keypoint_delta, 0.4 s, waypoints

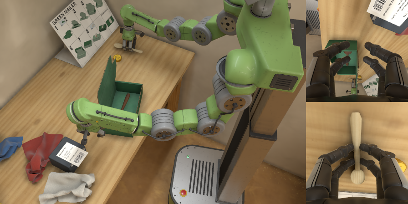R -107 1277 1397, 0 100 0, -29 0 -96, 10, tips 19 -13 146, 18 13 146, -18 12 146, -18 -12 146. L -220 1118 715, 4 95 30, -99 0 14, 30, tips 18 23 146, 18 -23 147, -18 -23 146, -18 22 147. Base. Camera 2113, 2 79 61, 100 -2 0

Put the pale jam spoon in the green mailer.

R501453497497500490503500508t500512495i500483493m500486493r500516493 L500500500496500501505500499t500500500i500499500m500500500r500501500
